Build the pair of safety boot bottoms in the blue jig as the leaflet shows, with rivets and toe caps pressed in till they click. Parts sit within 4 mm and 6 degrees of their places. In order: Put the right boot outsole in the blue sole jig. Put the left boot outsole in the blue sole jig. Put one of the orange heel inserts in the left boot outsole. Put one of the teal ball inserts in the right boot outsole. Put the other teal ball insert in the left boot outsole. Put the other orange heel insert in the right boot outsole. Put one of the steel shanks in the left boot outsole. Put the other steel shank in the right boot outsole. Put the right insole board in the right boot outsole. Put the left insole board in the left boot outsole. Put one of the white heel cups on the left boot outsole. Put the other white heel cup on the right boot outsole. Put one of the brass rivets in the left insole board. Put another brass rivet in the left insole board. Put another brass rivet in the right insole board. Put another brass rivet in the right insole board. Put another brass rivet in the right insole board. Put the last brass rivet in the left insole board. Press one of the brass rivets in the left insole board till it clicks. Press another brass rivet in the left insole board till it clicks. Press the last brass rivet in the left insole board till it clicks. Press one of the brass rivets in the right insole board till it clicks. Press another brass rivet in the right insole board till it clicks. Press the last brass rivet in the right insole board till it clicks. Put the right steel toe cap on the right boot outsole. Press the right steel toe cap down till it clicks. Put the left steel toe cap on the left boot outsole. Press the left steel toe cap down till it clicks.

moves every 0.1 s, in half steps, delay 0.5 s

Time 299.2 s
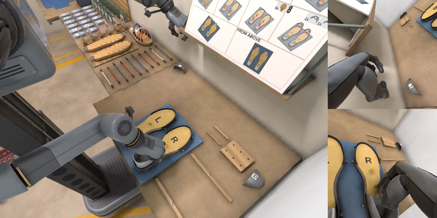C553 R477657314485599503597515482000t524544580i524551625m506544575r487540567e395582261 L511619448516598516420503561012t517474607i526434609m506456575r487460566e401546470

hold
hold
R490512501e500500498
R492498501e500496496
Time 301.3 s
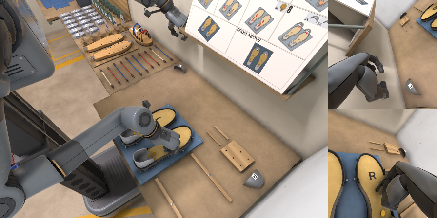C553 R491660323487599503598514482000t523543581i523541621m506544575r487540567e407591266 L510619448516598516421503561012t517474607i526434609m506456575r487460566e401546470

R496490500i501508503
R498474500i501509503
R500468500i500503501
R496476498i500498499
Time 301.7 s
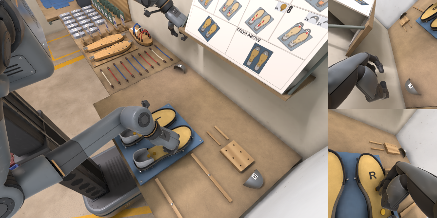C553 R490660323487599503597514482000t523542581i523543622m506544575r487540567e407591266 L510619448516597516421503561012t517474607i526434609m506456575r487460566e401546470

R496488500i500496499
hold
R502500500
hold
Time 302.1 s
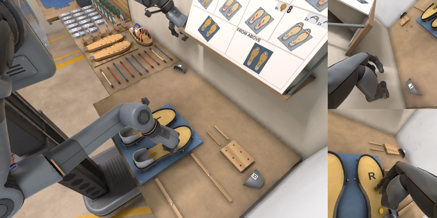C553 R490657323485599503597515483000t524544581i524550625m506544575r487540567e406591266 L511619448516598516420503561012t517474607i526434609m506456575r487460566e401546470

hold
Rt500500508i501508503
Rt498492528i503527505
Rt495468542i504542503
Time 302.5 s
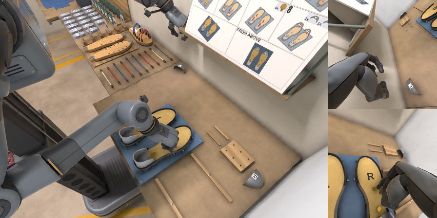C553 R489654323485599503597515482000t524544581i524548624m506544575r487540567e406590265 L511619448516598516420503561012t517474607i526434609m506456575r487460566e401546470

Rt494450533i504544498
Rt495452514i503533495
Rt498472500
Rt499488497
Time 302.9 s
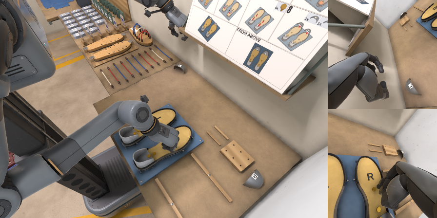C553 R489654323485599503597515482000t524544585i524552625m506544575r487540567e406590265 L511619448516598516421503561012t517474607i526434609m506456575r487460566e401546470

hold
hold
hold
hold
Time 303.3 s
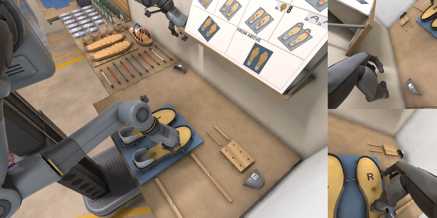C553 R489654323485599503597515482060t517495624i528599626m506544575r487540567e406590265 L511619448516598516421503561012t517474607i526434609m506456575r487460566e401546470

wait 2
R502488500t500506502i499496501
R508478497498500500500
R530472487496492498500i499496501
R553472478494486495500t500505501i500497501m500500499r500500499e545492477
R574476472494480495500t500507501i499495501m500500497r500500497
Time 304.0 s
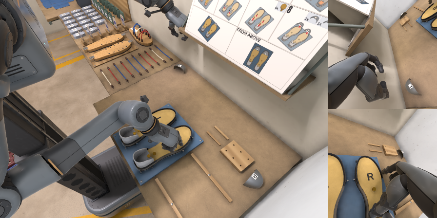C553 R489654323485599503597515482070t517488622i529605624m506544575r487540567e406590265 L511619448516598516421503561012t517474607i526434609m506456575r487460566e401546470

R586482467492476495500t500501500i500499500m500500499r500500499
R590488466492474495500t500503501i500496501m500500499r500500499
R590492466493474493500t500496499i500501499m500500502r500500502
R588496466493474493500
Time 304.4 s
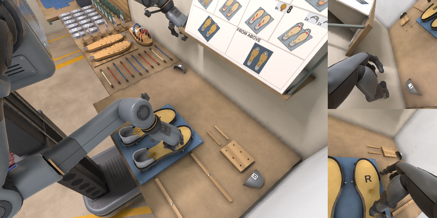C553 R492650322486599501598514484063t517493623i529601625m506544575r487540567e408590264 L511619448516598515421503561012t517474607i526434609m506456575r487460566e401546470

R586500465493476493500t500497499
R588504466495476491500
R588510466495476491500i500501500e559474493
R588514466495474491500e561474497
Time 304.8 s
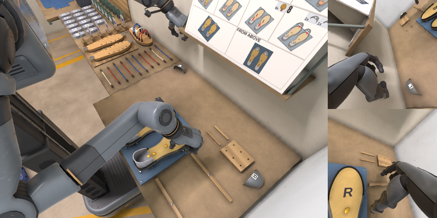C553 R510646314490599494599510501057t517497624i528598626m506544573r487540565e422587259 L511619448516598516421503561012t517474607i526434609m506456575r487460566e401546470

R586518465495474491500
R584522467495476491500
R582526469495476491500
R578526470497478492500
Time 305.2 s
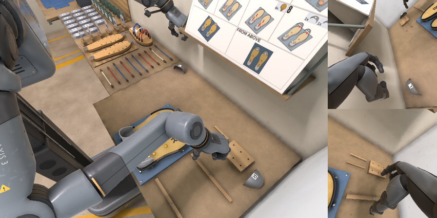C553 R527646307496599488598507517060t517494623i528598625m506544575r487540567e435583256 L511619448516598516421503561012t517474607i526434609m506456575r487460566e401546470

R567524473499480494500
R549516479498486496500
R530508487498492496500
R511504495
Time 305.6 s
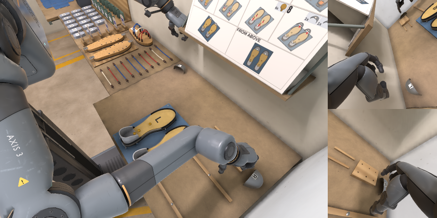C553 R550650298505599484593501538060t517494623i528599625m506544575r487540567e448578257 L511619448516598516421503561012t517474607i526434609m506456575r487460566e401546470

hold
R498500500
hold
R500502500
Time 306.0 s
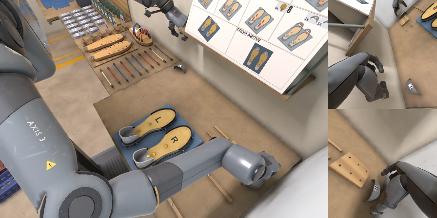C553 R564654293511598483587499550060t517494623i528599625m506544575r487540567e460575261 L511619448516598516421503561012t517474607i526434609m506456575r487460566e401546470

R500514502
R500526502
R500536502498502500500
R502542502
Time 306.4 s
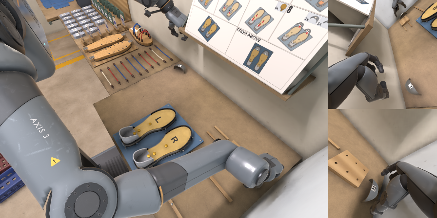C553 R566655292513598483585498552060t517494623i528599625m506544575r487540567e461575262 L511619448516598516421503561012t517474607i526434609m506456575r487460566e401546470

R500538502
R500528500
R500514500
hold
